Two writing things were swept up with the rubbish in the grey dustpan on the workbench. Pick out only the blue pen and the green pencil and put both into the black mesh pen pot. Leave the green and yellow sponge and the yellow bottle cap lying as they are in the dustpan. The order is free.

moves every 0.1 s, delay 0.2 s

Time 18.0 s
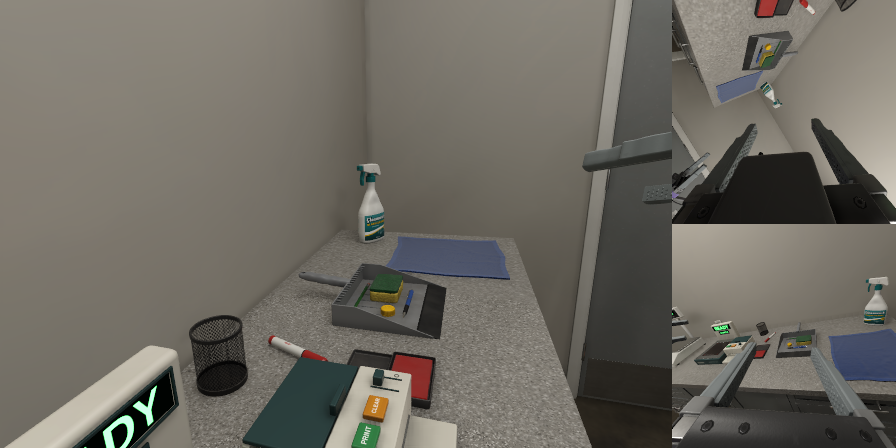C514 R644518442402520503510535593080e727497339 L570516349464525590413456477080e668503365

hold
L493502498
L482506495499500500497
L473511492498501499500
L470516491497502498493
L473517498496502497500
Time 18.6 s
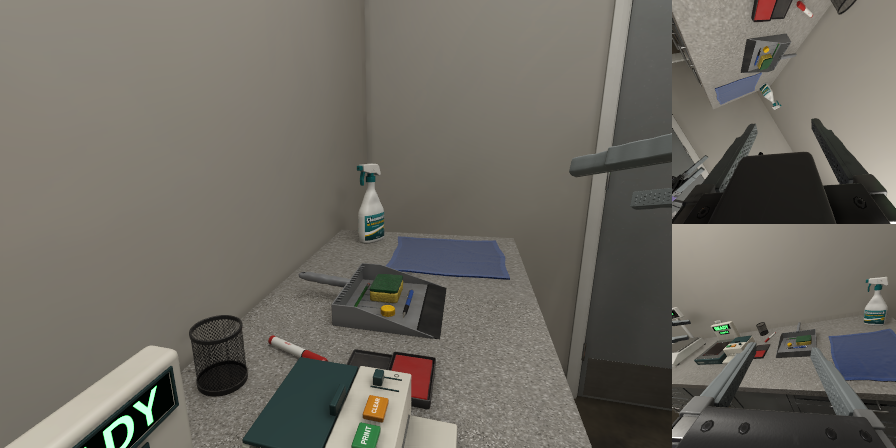C514 R644518442402520503510535593080e727497339 L564519347465527590413456479077e664499359

L480517511495502497492
L484518525493502497500
L484521536492503496490
L484523542491503495500
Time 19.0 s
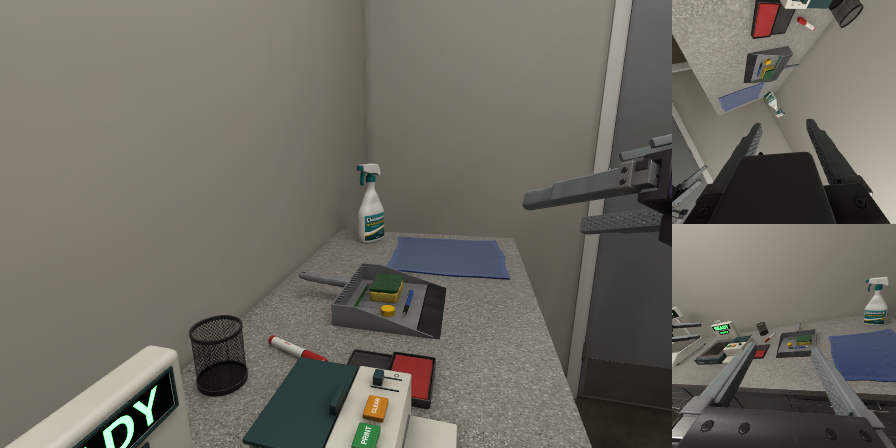C514 R644518442402520503510535593080e727497339 L554527352470535589410459485065e660496352

L485525544491503495490
L487525546491504495500
L487525546490504495490
L487524546490504495500
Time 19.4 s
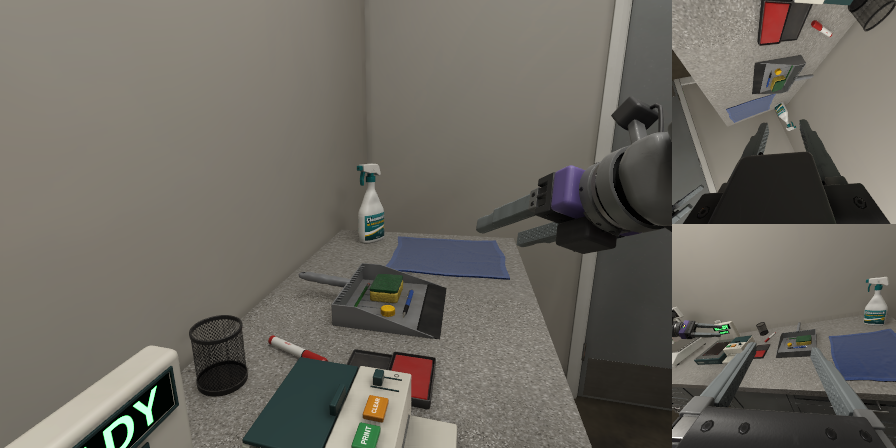C514 R644518442402520503510535593080e727497339 L548537371478548585407464496045e661494344

L488524546490504495493
L489525546490504494500
L489525546490505494496
L489525546490505494500
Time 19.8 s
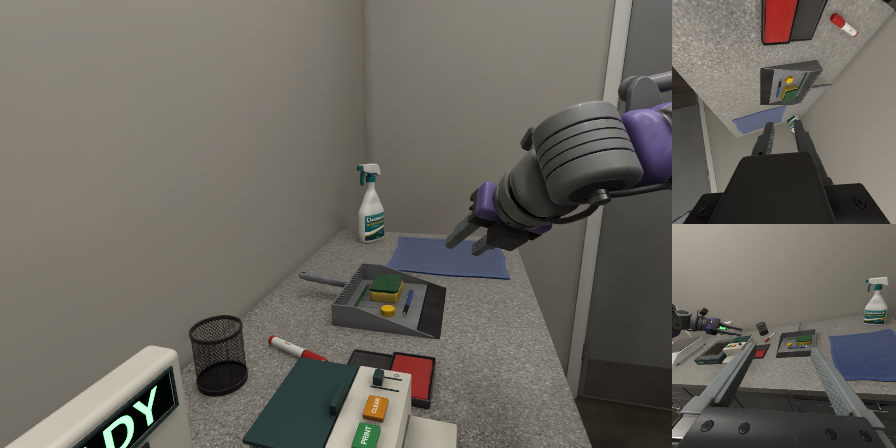C514 R644518442402520503510535593080e727497339 L543547389486561578405471506028e656493340

L489525545490505494500
L489526545489505494500
L490526545489505495500
L491527544490504495500
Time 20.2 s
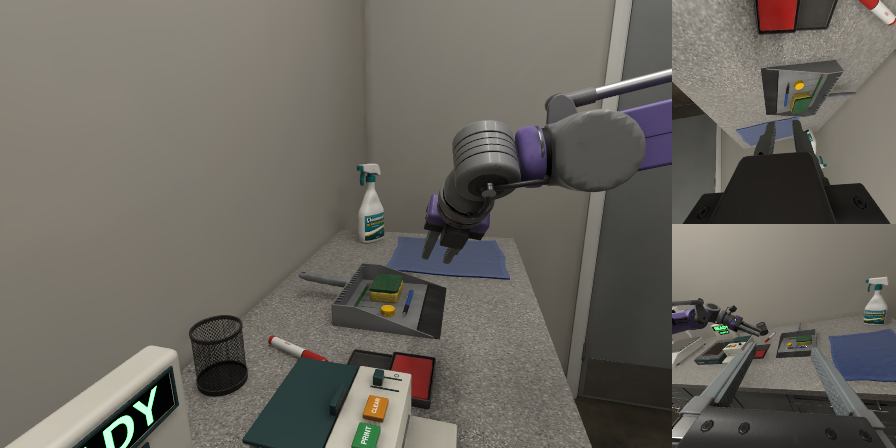C514 R644518442402520503510535593080e727497339 L538559411500574567403483519024e636493340

L491527543490504494500
L491529542490505494500
L492531540491505495500
L495531533493503496500
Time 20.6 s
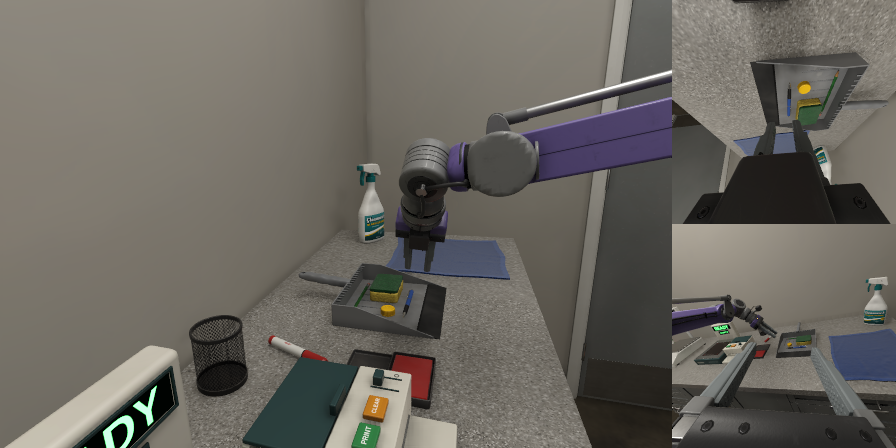C514 R644518442402520503510535593080e727497339 L535571430511584554404495528024e619498350

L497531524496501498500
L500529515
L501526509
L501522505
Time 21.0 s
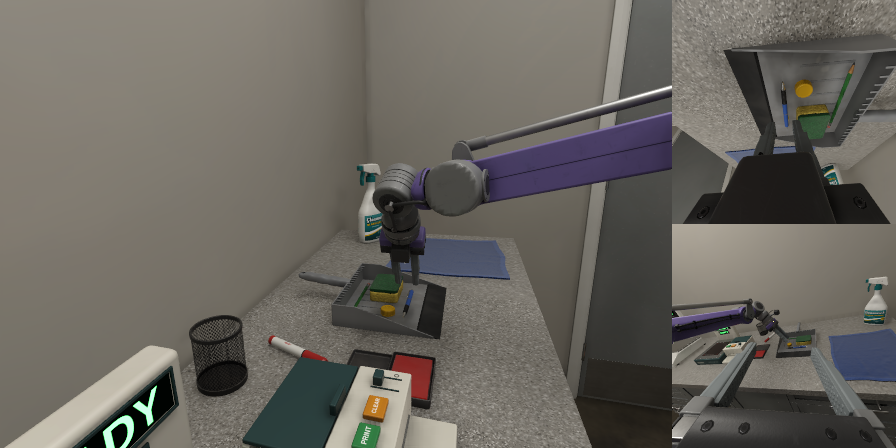C514 R644519442402520503510535593080e727497339 L534585442515587547405500530024e609505358

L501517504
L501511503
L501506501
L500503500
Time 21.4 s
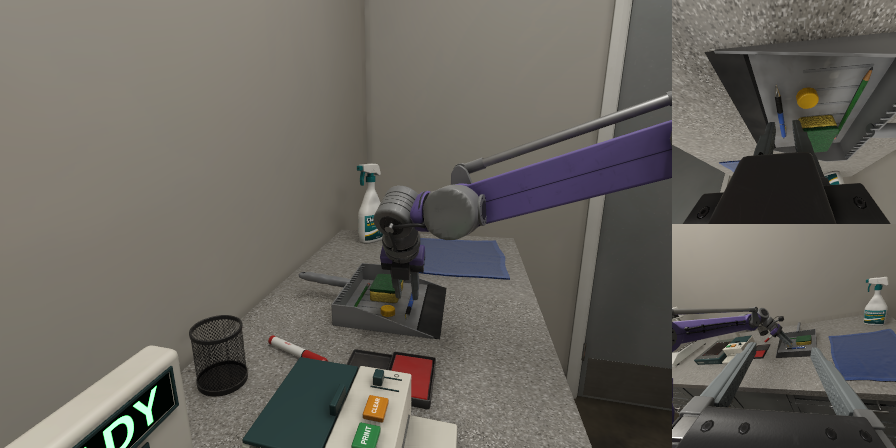C514 R644519442402520503510535593080e727497339 L534593444515587548405500530024e607507360

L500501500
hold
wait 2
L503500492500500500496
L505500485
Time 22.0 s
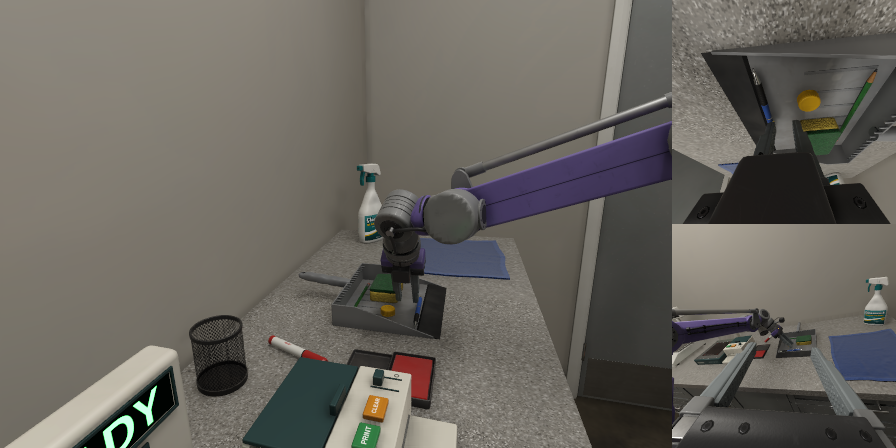C514 R644519442402520503510535593080e727497339 L534594444515587548405500530024e607507360

L506500481500499500500
L506502481
L505505487500499500500
L503508495
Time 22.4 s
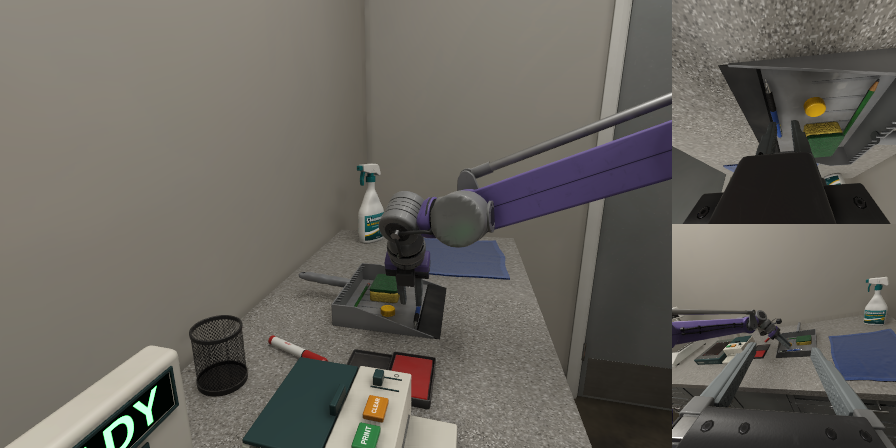C514 R644518442402520503510535593080e727497339 L536594438515587548404500529020e610504357

L502508500
L500507501
L495504502
L491502503
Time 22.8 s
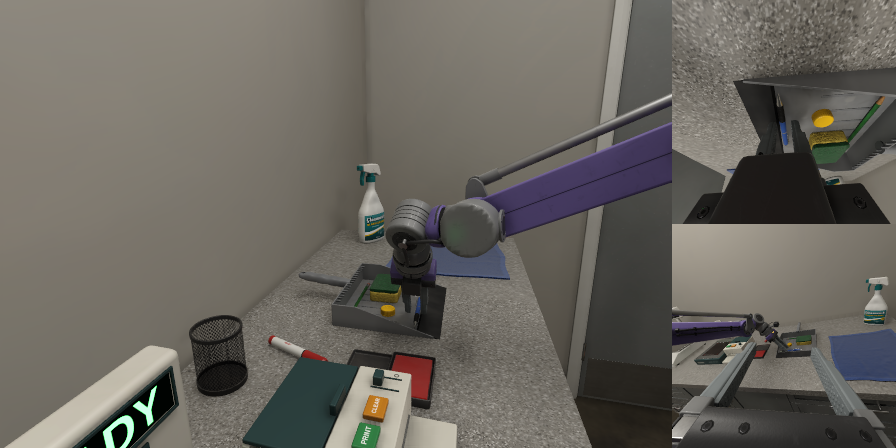C514 R644519442402520503510535593080e727497339 L537597435514586548404500529020e610504357

L491501503
L493501502
L496502501
L499503500
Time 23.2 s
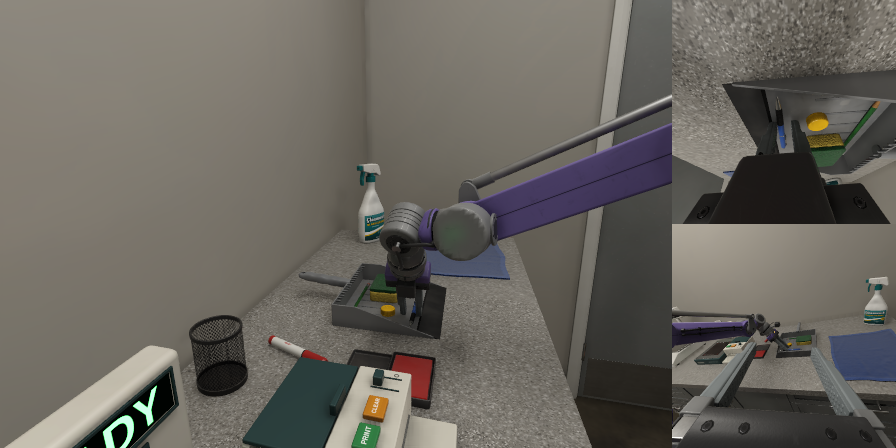C514 R644519442402520503510535593080e727497339 L534598436514587548404500529020e608506358

L500502500
hold
L500500500500500500480
hold
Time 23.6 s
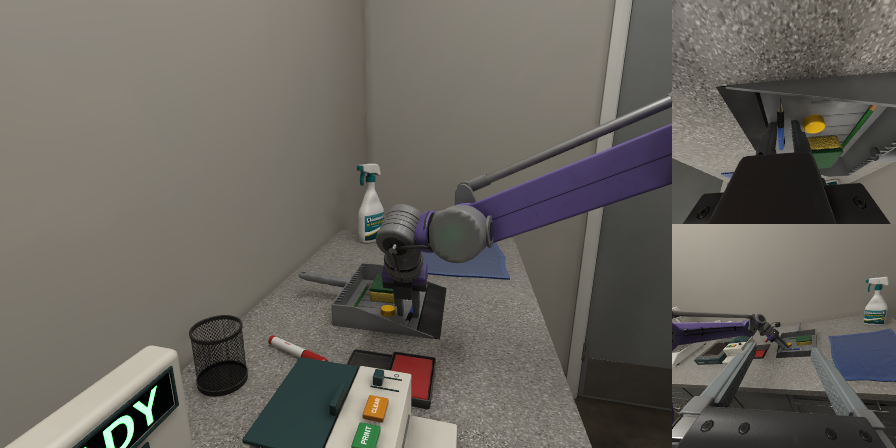C514 R644519442402520503510535593080e727497339 L534599437514587548404500529020e607506359

hold
hold
hold
hold
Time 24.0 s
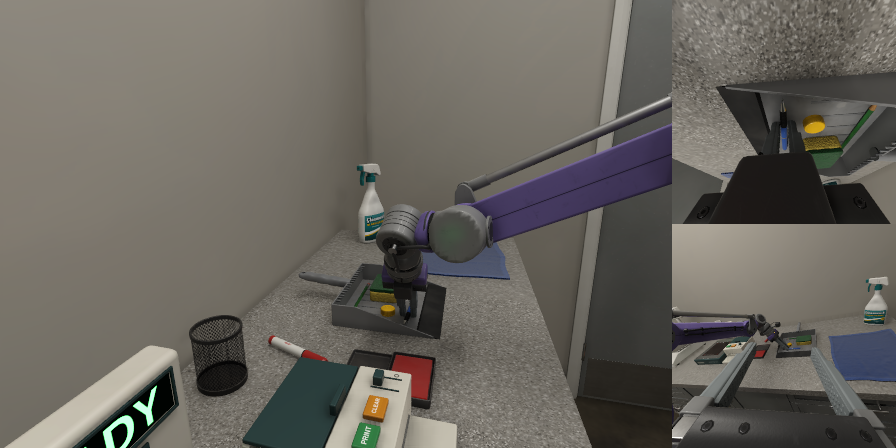C514 R644518442402520503510535593080e727497339 L534599437514587548404500529009e607506359

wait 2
L500487500
L500474500
L498467498498501501500
L495466496497502503500
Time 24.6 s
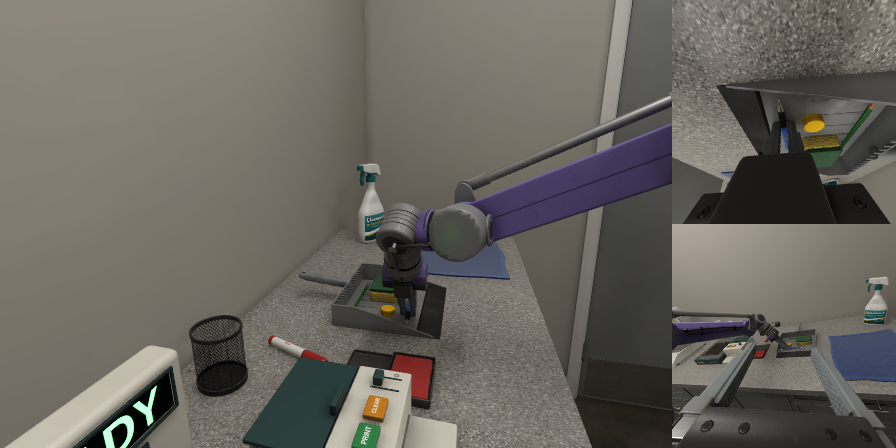C514 R644519442402520503510535593080e727497339 L533595437514587548404500529009e609505357

L488471491494505506500
L482477487491508509500
L477482484490509511500
L475484483489509512500
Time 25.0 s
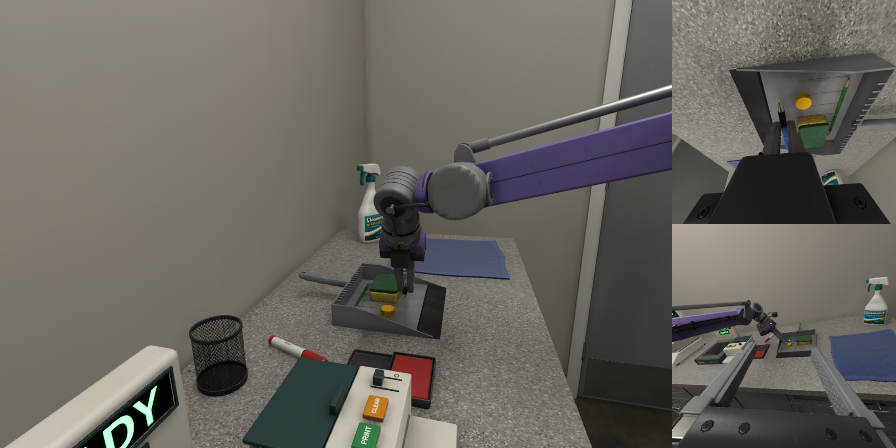C514 R644518442402520503510535593080e727497339 L530582434511591541406496535009e610504356

L475485482488509512500
L474486482488509512500
L473487482489510512500
L473488481489510512500
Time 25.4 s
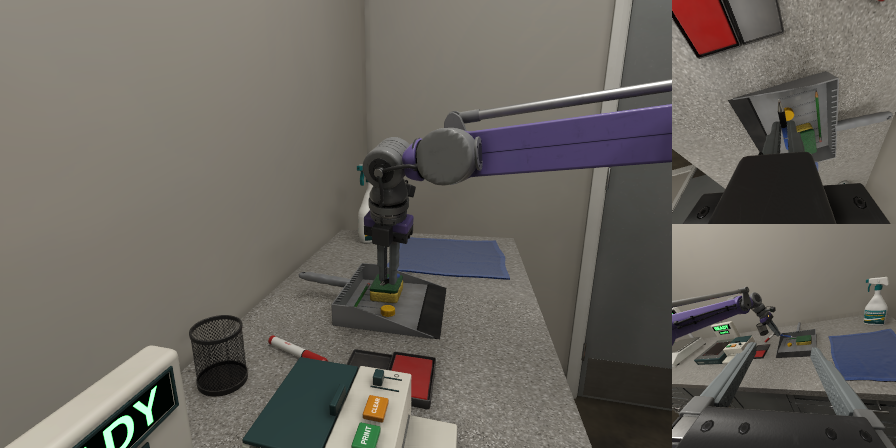C514 R644519442402520503510535593080e727497339 L519574426499597525414487549009e608505358

L473488481488509512500
L473487482488509512500
L473488482488510512500
L472488482489510512500
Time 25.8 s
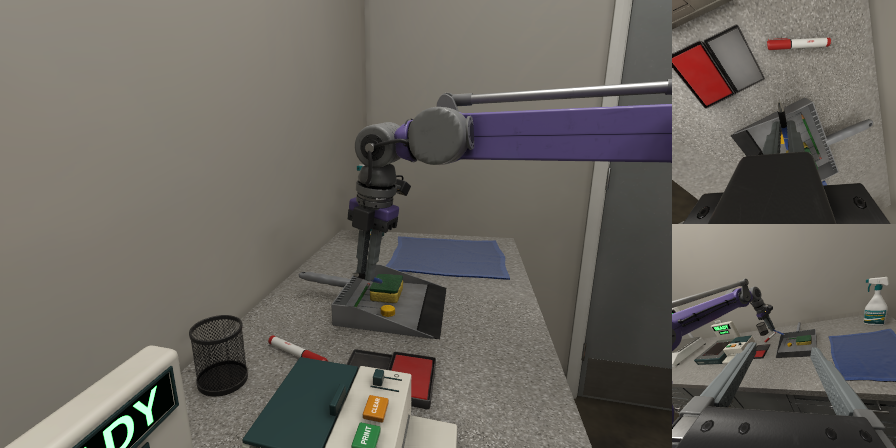C514 R644518442402520503510535593080e727497339 L507569418484598509425482563009e606507359

L472488482489509512500
L472488482488509513500
L471488482488509513500
L471487482489509512500
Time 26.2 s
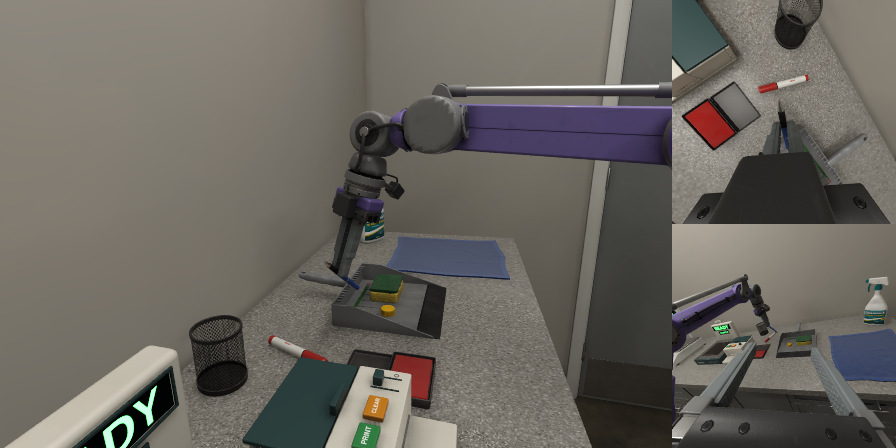C514 R644518442402520503510535593080e727497339 L495564411467594497438481577009e604508359

L472488483489510512500
L472488483488510512500
L471488483488509512500
L471488484488509512500
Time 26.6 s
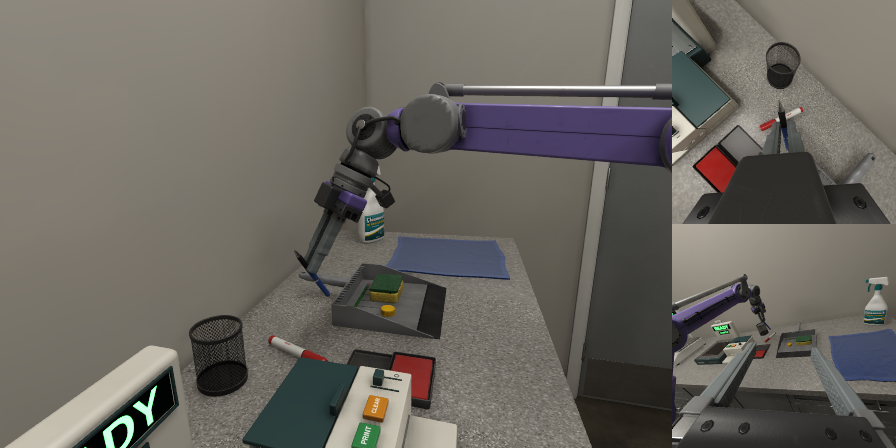C514 R644518442402520503510535593080e727497339 L482558403449585488454485587009e604508359

L471489484488510512500
L471489484489510512500
L470489485490509511500
L470490487491508510500
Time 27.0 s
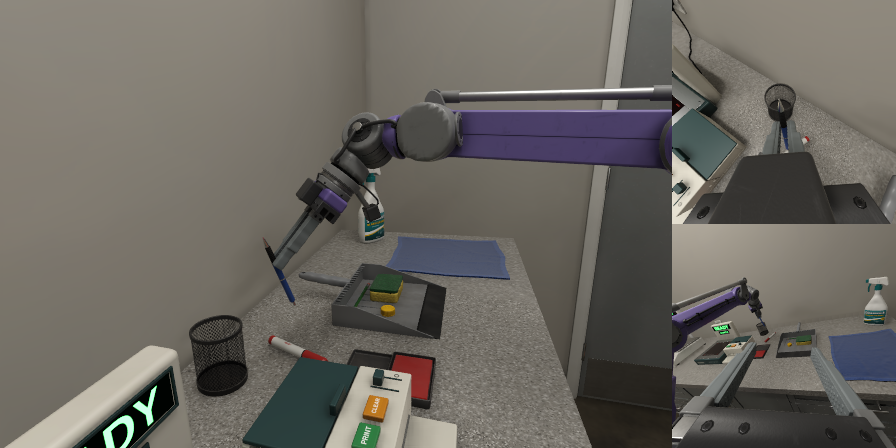C514 R644519442402520503510535593080e727497339 L469553397433572482469494595009e603508358

L473494489493505507500
L479497492496503504500
L488499496
hold
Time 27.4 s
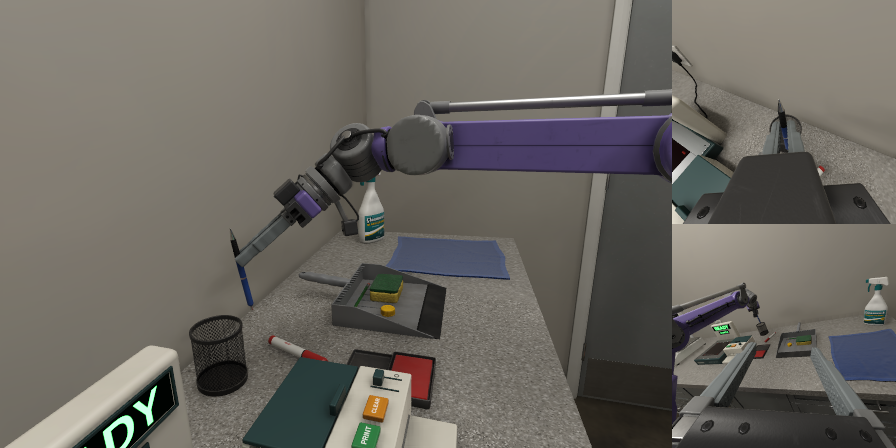C514 R644518442402520503510535593080e727497339 L457550392422561482479502598009e599511358

hold
hold
hold
L490501498
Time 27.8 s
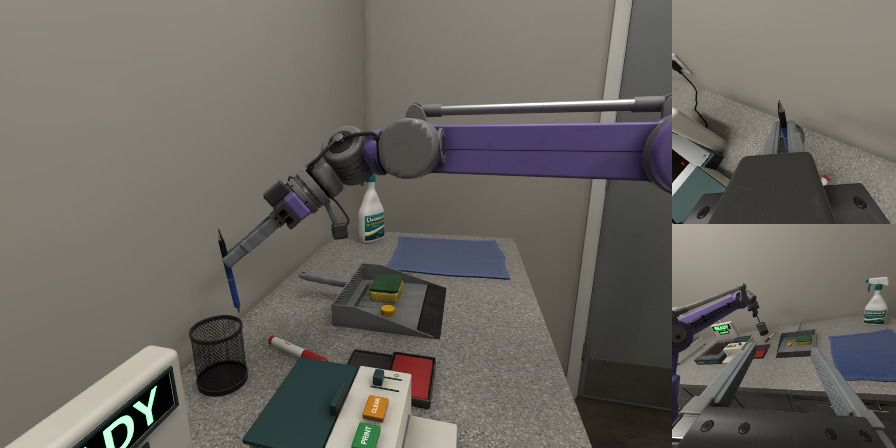C514 R644519442402520503510535593080e727497339 L455549391422560482480503598009e598511358

L480502495
L476506494
L477512494501499500500
L486519496
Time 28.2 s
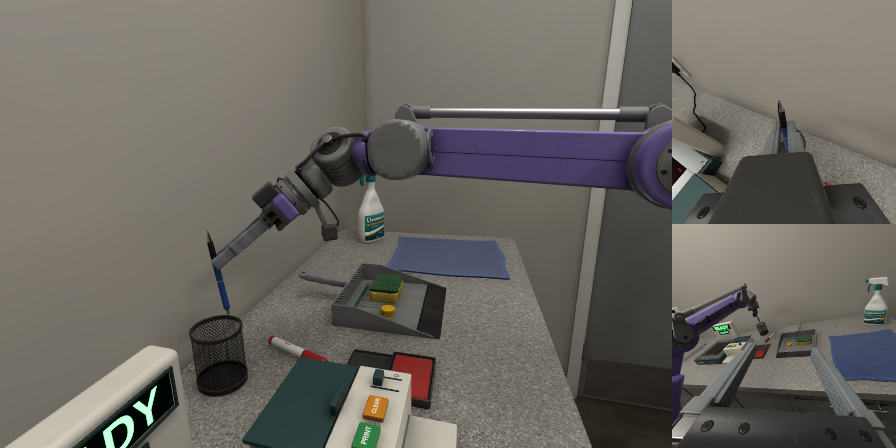C514 R644519442402520503510535593080e727497339 L448551389422560482480503598009e592516358

L495526499
L502533501
L504538501
L504537501
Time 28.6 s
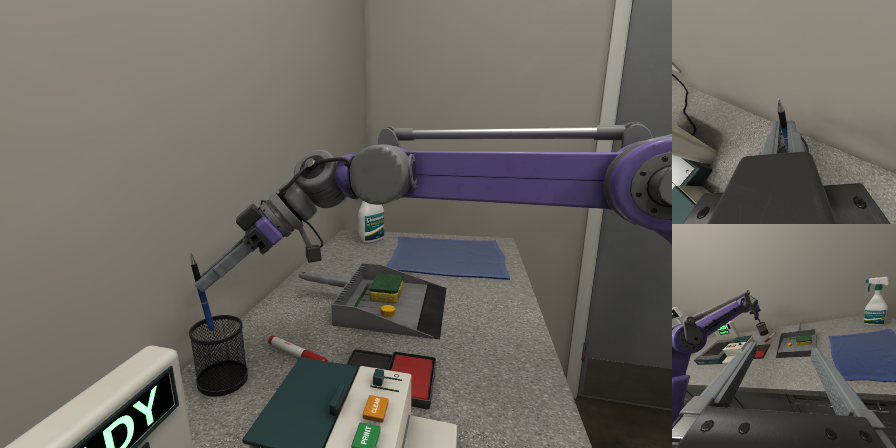C514 R644518442402520503510535593080e727497339 L445562389422560482479502598009e589519359

L504532501
L503523501
L502515500
L501508500
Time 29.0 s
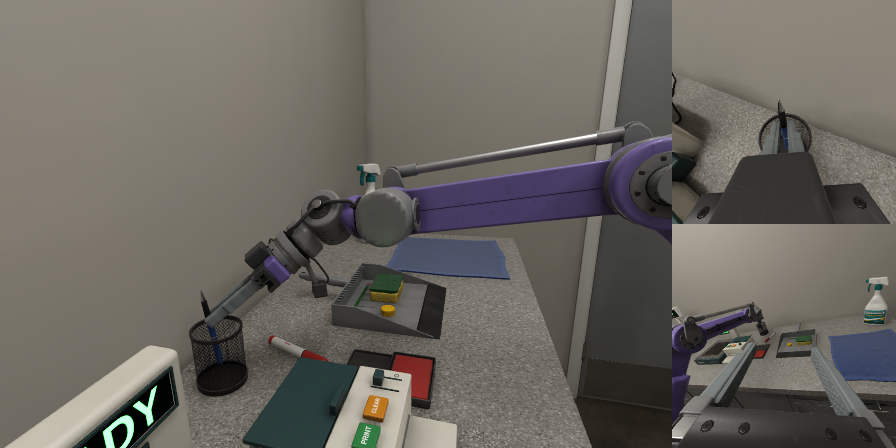C514 R644519442402520503510535593080e727497339 L446575389422560482479502598009e589519360

hold
hold
hold
L500500500500500500512
hold
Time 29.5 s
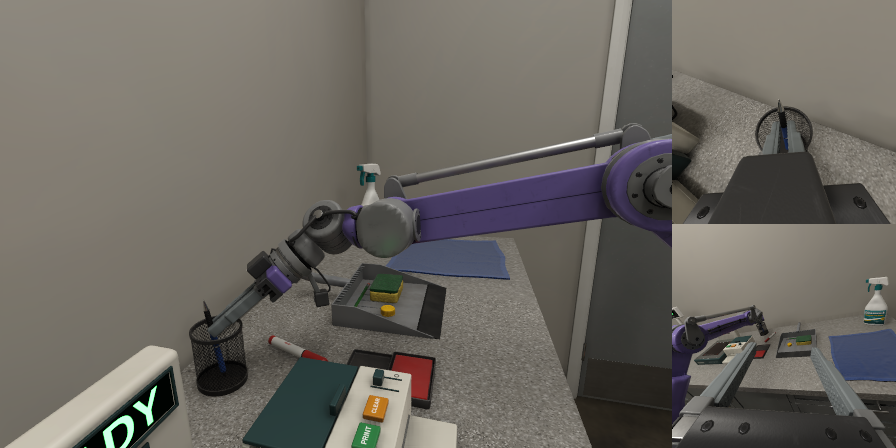C514 R644519442402520503510535593080e727497339 L447578389422560482479502598009e589520360

hold
hold
hold
hold
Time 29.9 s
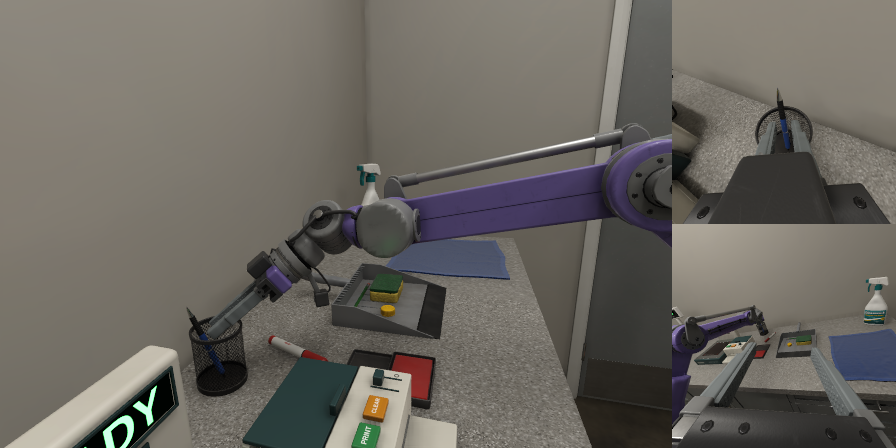C514 R644519442402520503510535593080e727497339 L447578389422560482479502598021e589520360

hold
hold
L509493502
L520485505
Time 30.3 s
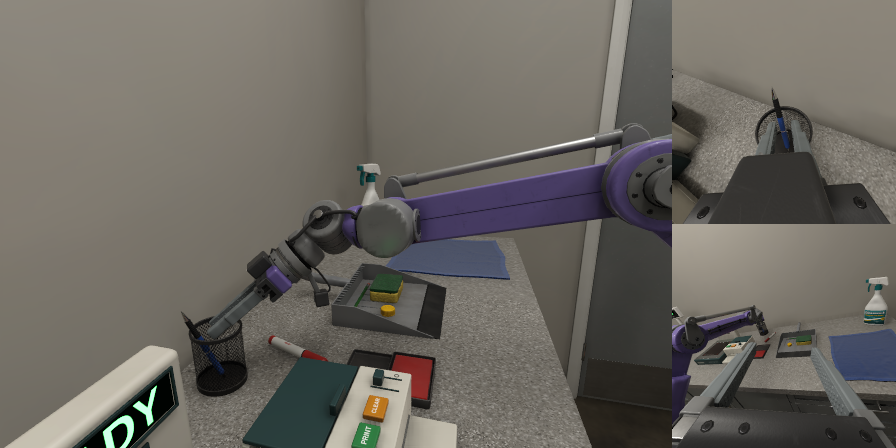C514 R644519442402520503510535593080e727497339 L447578389422560482479502598021e589520360

L528481509504498497500
L532482511508496493500
L529487513511494491500
L526494515512492490500
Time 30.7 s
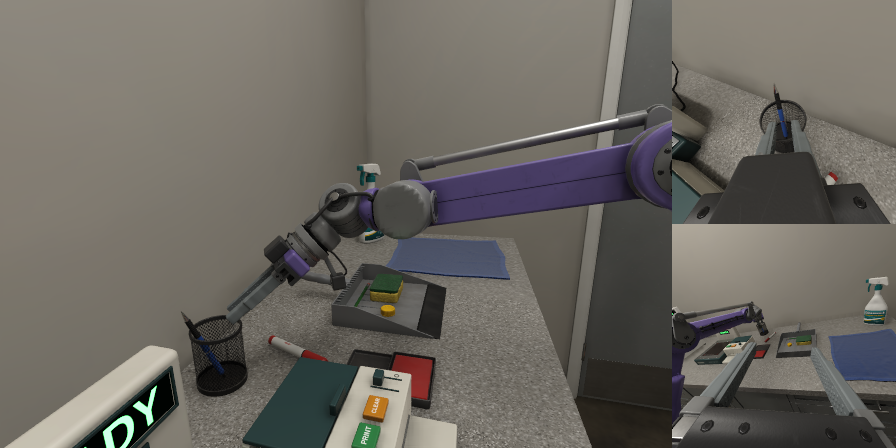C514 R644518442402520503510535593080e727497339 L458570392426565483476497597021e597513359

L524499518513492489500
L523500520513493489500
L523500520513493489500
L523501520513492489500
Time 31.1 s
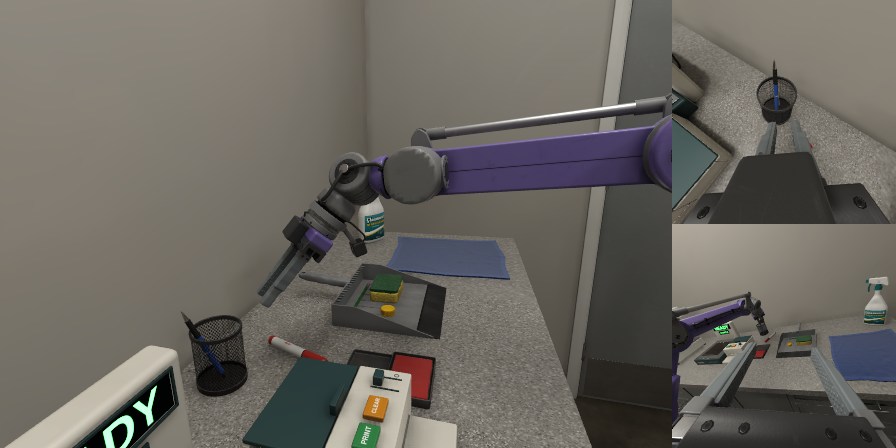C514 R644519442402520503510535593080e727497339 L469569399439578489463484592021e599511359

L522502520513492489500
L522503520513493489500
L522503521514493490500
L522502522514492490500
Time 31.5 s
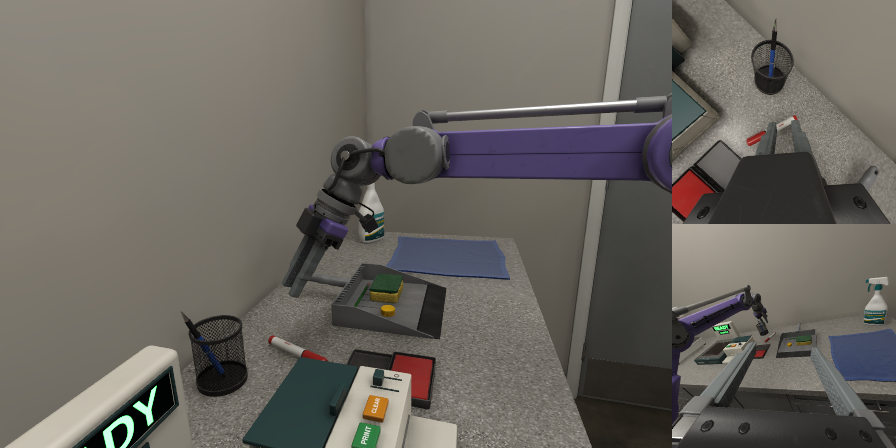C514 R644519442402520503510535593080e727497339 L479570408454589499450475583021e599511360

L522502522513492489500
L522503522513493489500
L521504522513493489500
L521504522513493489500
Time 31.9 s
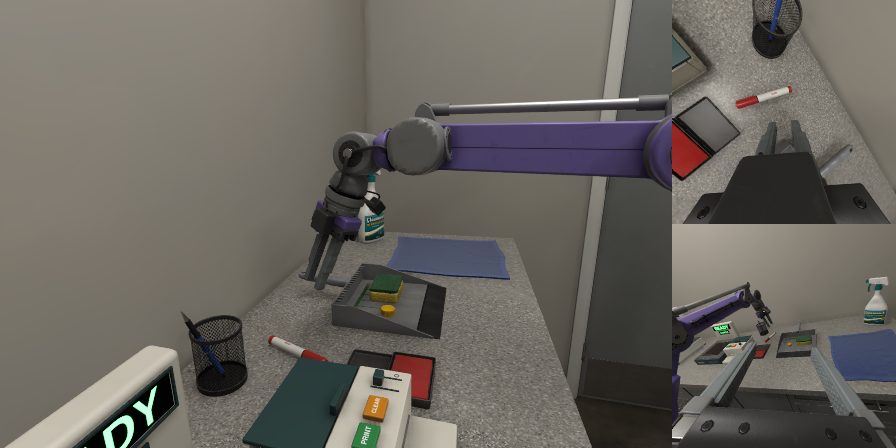C514 R644519442402520503510535593080e727497339 L488571417468594512436469570021e600511360

L521504522513493489500
L521504523514493489500
L520505523514492489500
L519506522513492489500
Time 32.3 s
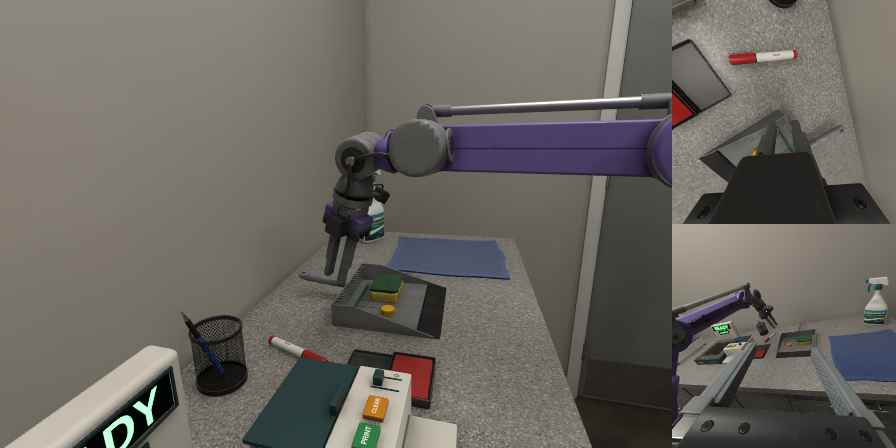C514 R644519442402520503510535593080e727497339 L497572426480594526425468558021e600510360

L519507523513493490500
L518508523513493490500
L516510522513493490500
L513513521512494490500
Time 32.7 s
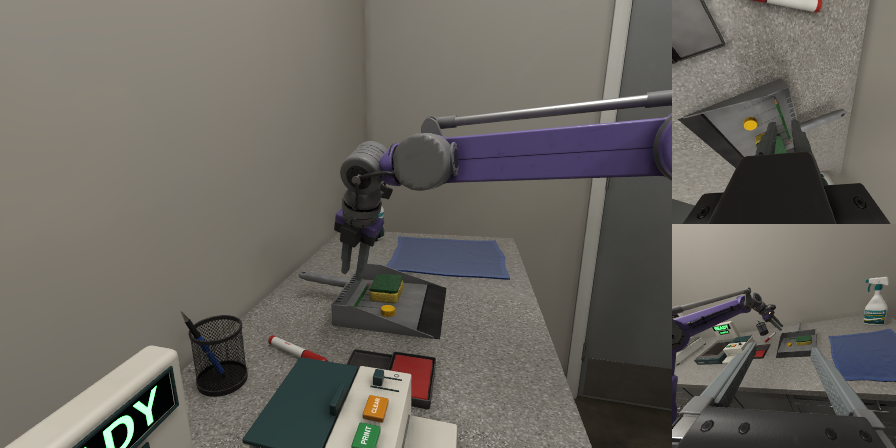C514 R644518442402520503510535593080e727497339 L506575437492589544413472541021e602509359

L507519518509495493500
L501524515505497496500
L498525512502499498500
L497524509
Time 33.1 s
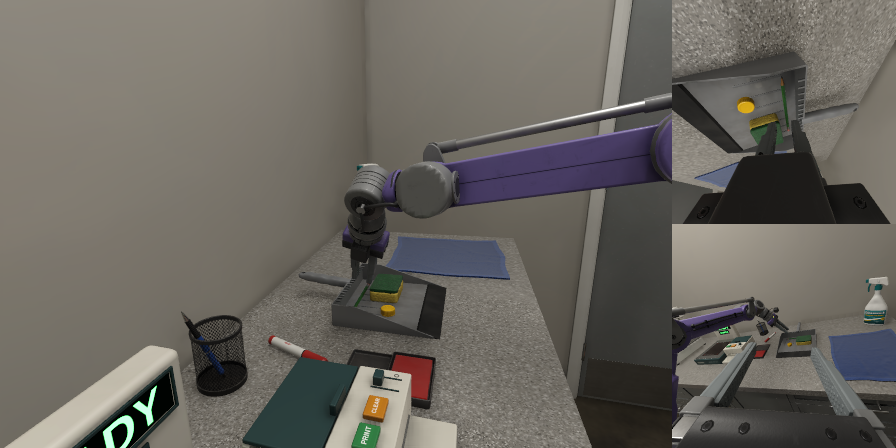C514 R644518442402520503510535593080e727497339 L510583445497583555408477531021e601511360

L497519507
L498513505500500500500
L499509503
L499505501
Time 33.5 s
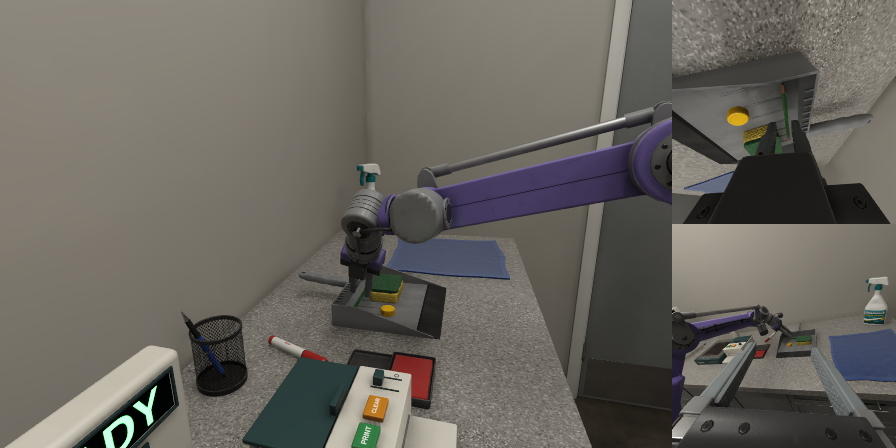C514 R644519442402520503510535593080e727497339 L509591448498583556408477530021e598514363

L499502500
L500501500
hold
hold
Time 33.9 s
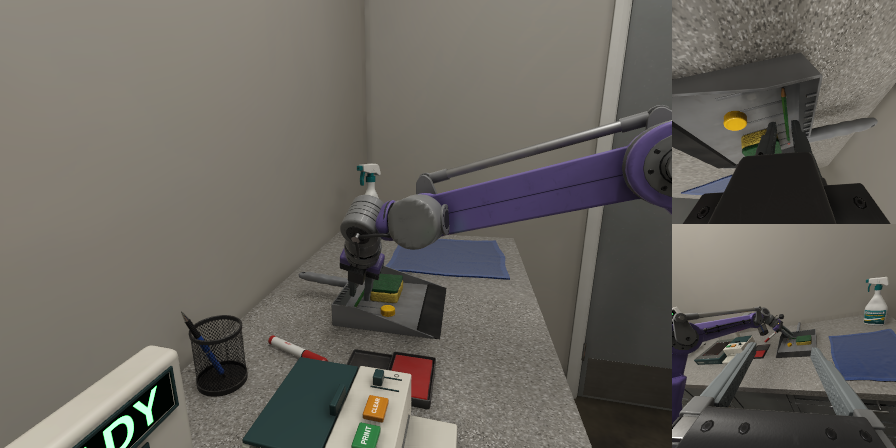C514 R644519442402520503510535593080e727497339 L509593449498583556408477530021e597515363

hold
L499505502500500499500
L498510503499499499500
L498511504
L499509503500500499500
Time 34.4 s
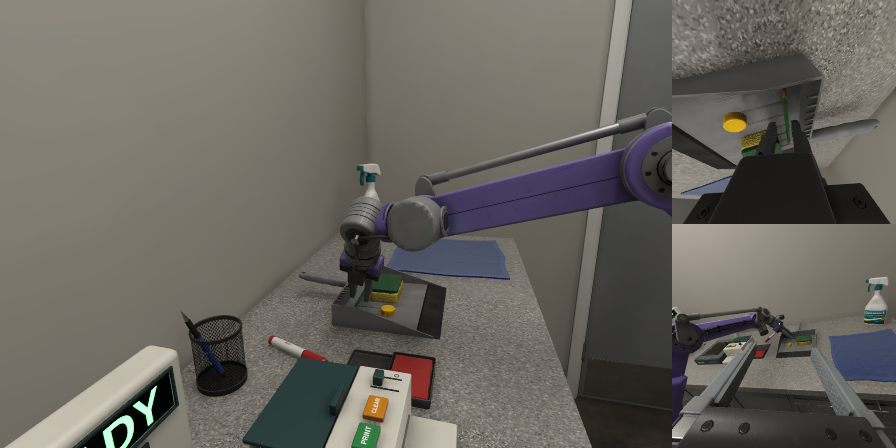C514 R644518442402520503510535593080e727497339 L509595449499583556407478530021e596515364

L501506501499500494500
L503503499497500489500
L504502499496500486500
L503503499496500487500
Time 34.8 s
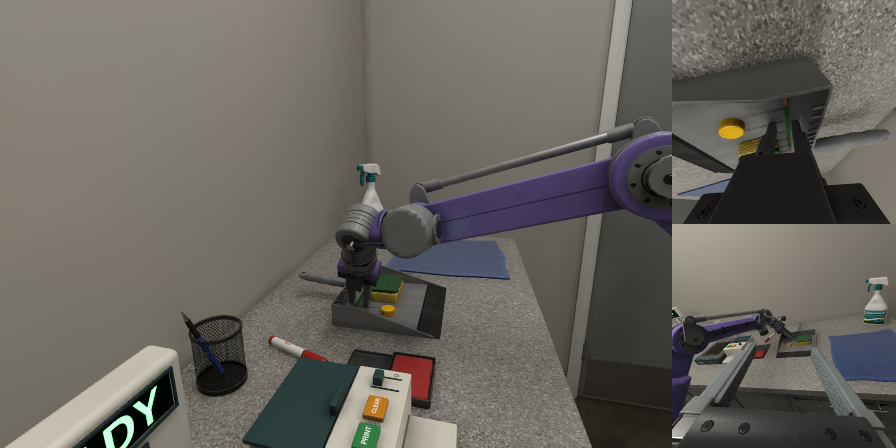C514 R644518442402520503510535593080e727497339 L509598450505584553406487530021e592520366

L502502499497500492500
hold
hold
L500500500500500500479
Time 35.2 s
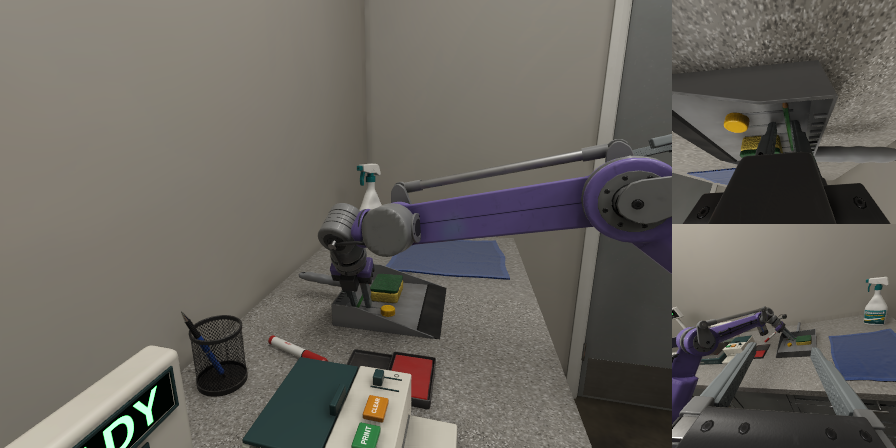C514 R644519442402520503510535593080e727497339 L510599449516585550405500530021e588525367

hold
hold
hold
hold
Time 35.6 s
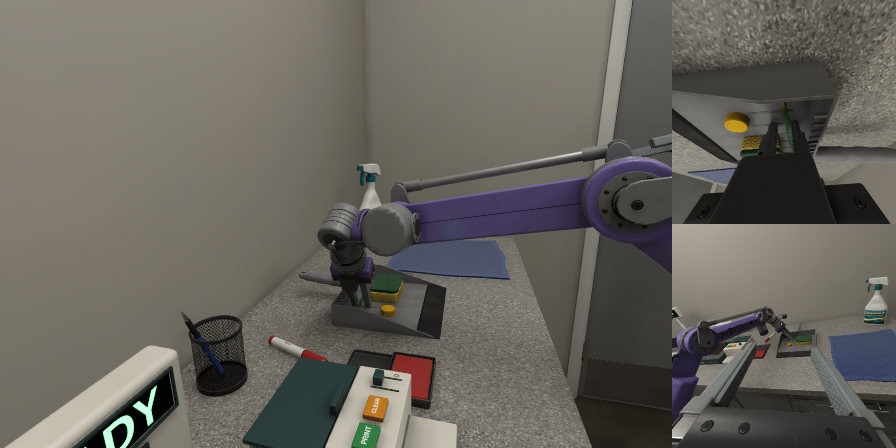C514 R644519442402520503510535593080e727497339 L510599449516585550405500530006e588525367

hold
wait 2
L501488500
L502474499
L502466497499502502500
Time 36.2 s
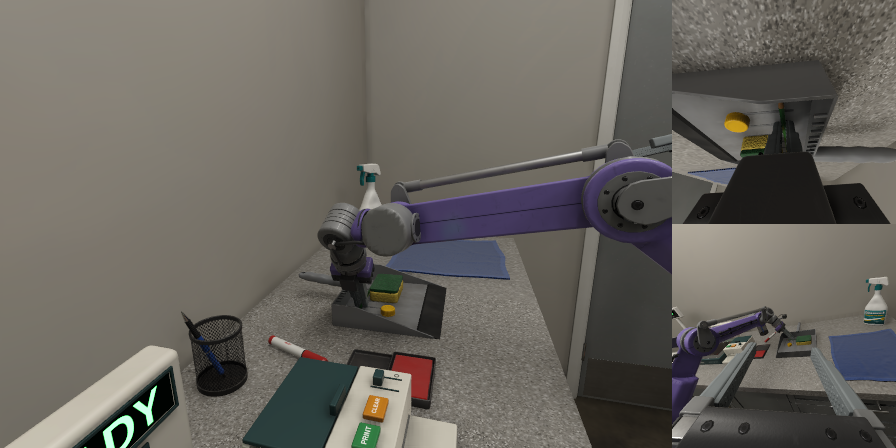C514 R644519442402520503510535593080e727497339 L510597449516585550405500530006e589525367

L500465494498503504500
L496470488496506507500
L492477481493509510500
L489482478492510512500
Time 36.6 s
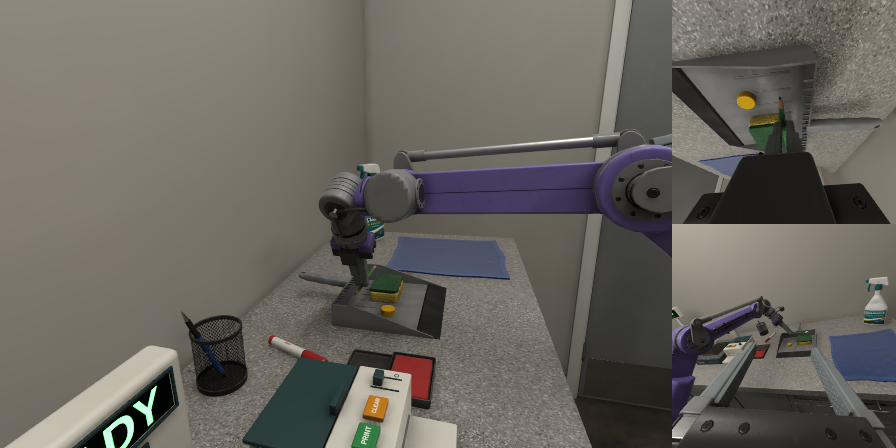C514 R644518442402520503510535593080e727497339 L509583446513588546407496535006e591521366

L488483477492511513500
L488484476491511513500
L487485476491511513500
L486485475491511513500
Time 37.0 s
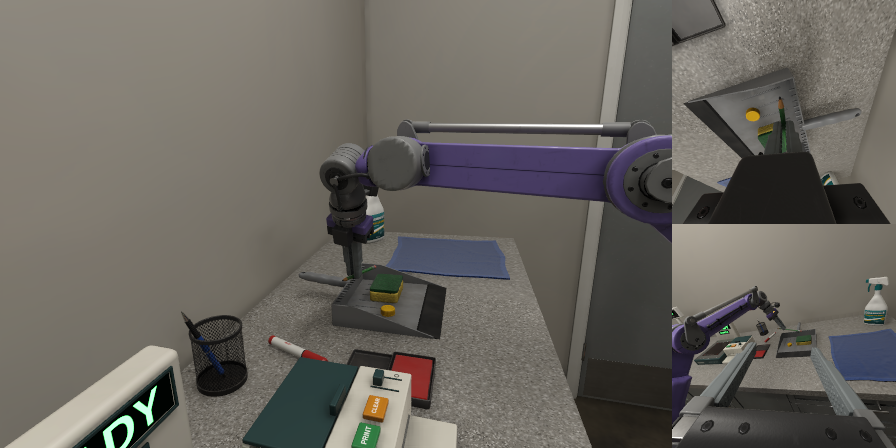C514 R644518442402520503510535593080e727497339 L504575437502594534416484551006e593518364

L485485475491511513500
L485486475491511513500
L485486475491511513500
L485486476492511512500
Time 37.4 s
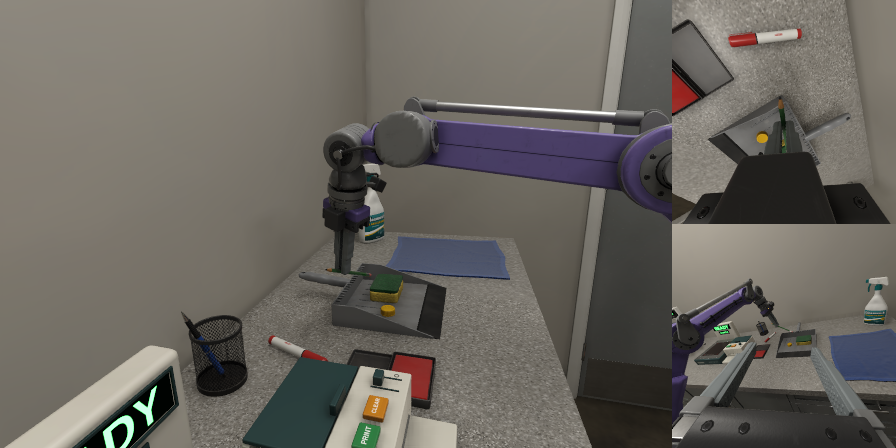C514 R644519442402520503510535593080e727497339 L498568426488597522430476567006e596515362

L485486476492511513500
L485487476491511513500
L485486475491511513500
L484486475491511513500
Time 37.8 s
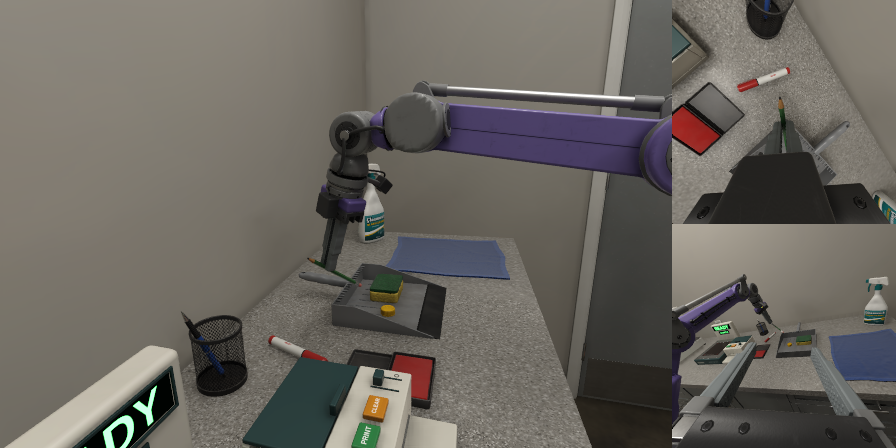C514 R644518442402520503510535593080e727497339 L491562415472595513447473581006e600510359

L484486476492511513500
L484486477492511513500
L483486476491510513500
L483487477491510513500
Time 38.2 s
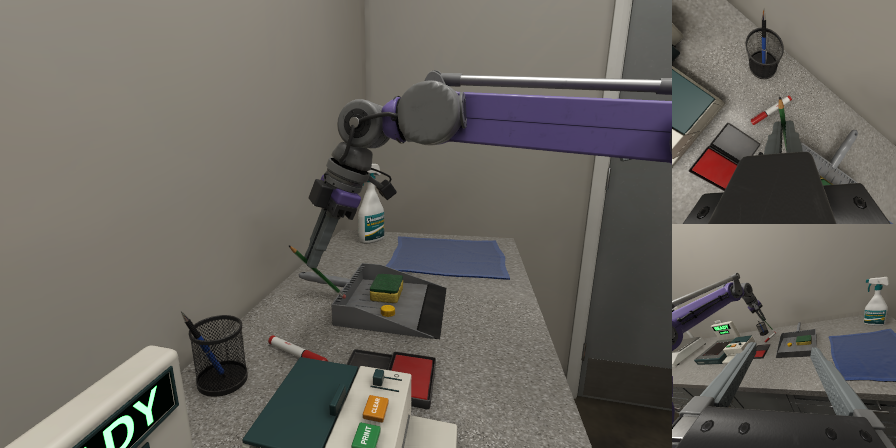C514 R644518442402520503510535593080e727497339 L484556405456589508467475591006e605506355

L483486478491511513500
L482486477491511513500
L482486477492511513500
L481486479492511513500
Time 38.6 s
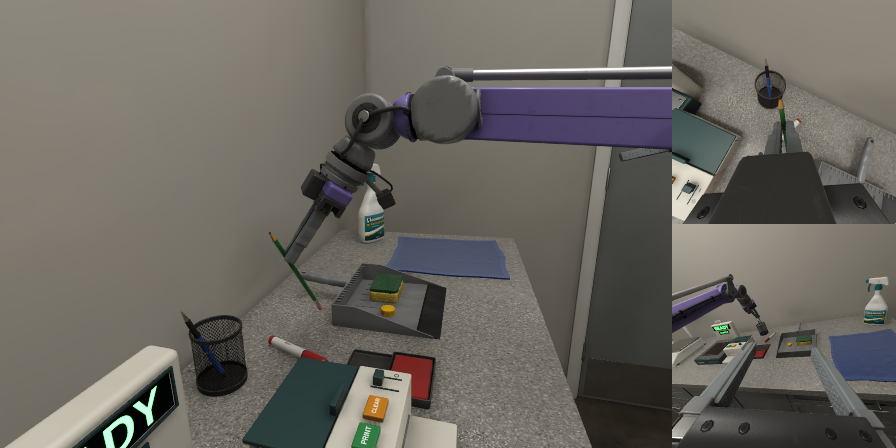C514 R644518442402520503510535593080e727497339 L476550395440580505487483598006e609502351

L480487480492511513500
L478488481492510512500
L477488483493509511500
L477492488495506508500
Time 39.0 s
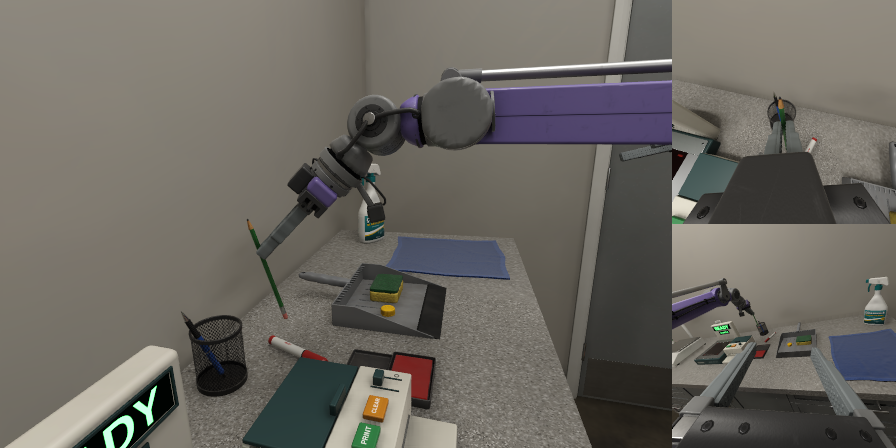C514 R644518442402520503510535593080e727497339 L467544386427568508505494600006e611501348

L479496495497503504500
L487498499
hold
L501500500500500501500
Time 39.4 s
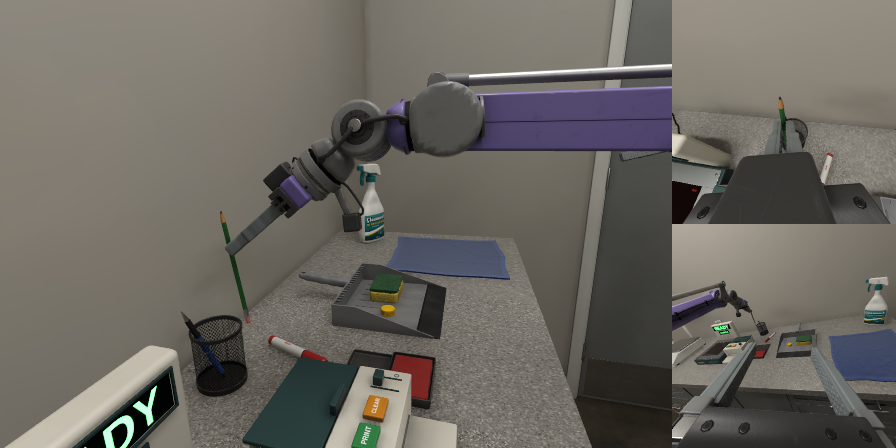C514 R644519442402520503510535593080e727497339 L459542383423563509512500599006e607503348

hold
hold
hold
L489500501500501499500
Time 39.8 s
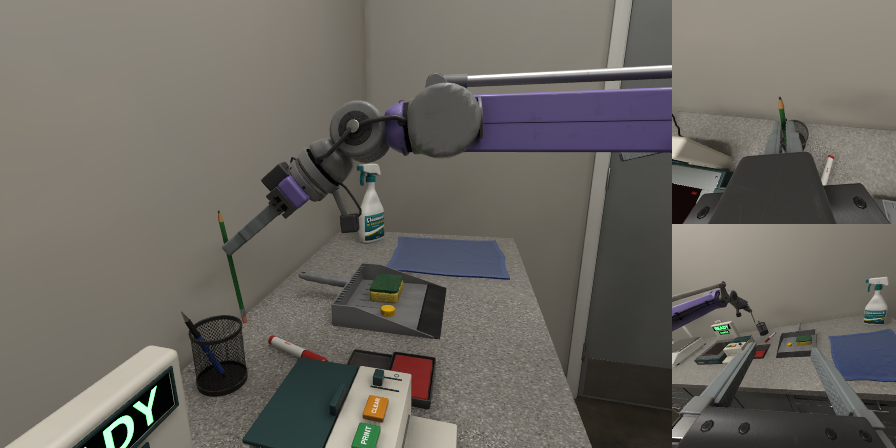C514 R644518442402520503510535593080e727497339 L459542383422562509512500599006e607502348

L478501502
L471505503
L471509503500500500500
L480516502
